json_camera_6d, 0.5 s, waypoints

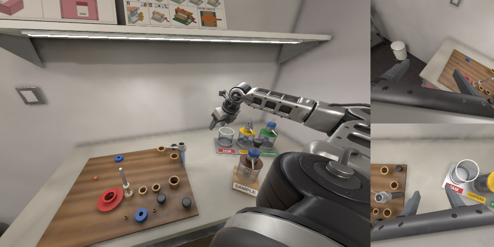R 158 10 611, -20 58 79, 88 -25 40, 62. L -470 176 98, -49 15 86, 81 -29 52, 110. Base. Head -48 29. Camera 1369, 0 -88 -48
{"right": {"position": [0.158, 0.010, 0.611], "rotation": [-0.434, -0.774, 0.461, 0.879, -0.252, 0.404], "gripper": 0.062}, "left": {"position": [-0.470, 0.176, 0.098], "rotation": [-0.328, -0.944, -0.025, 0.805, -0.293, 0.515], "gripper": 0.110}, "base": [0.000, 0.000, 0.000], "head": [-0.834, 0.500]}

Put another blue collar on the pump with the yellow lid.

{"right": {"position": [0.004, 0.097, 0.525], "rotation": [-0.601, -0.693, 0.398, 0.757, -0.332, 0.563], "gripper": 0.062}, "left": {"position": [-0.470, 0.175, 0.098], "rotation": [-0.328, -0.944, -0.025, 0.806, -0.293, 0.515], "gripper": 0.110}, "base": [0.000, 0.000, 0.000], "head": [-0.833, 0.500]}
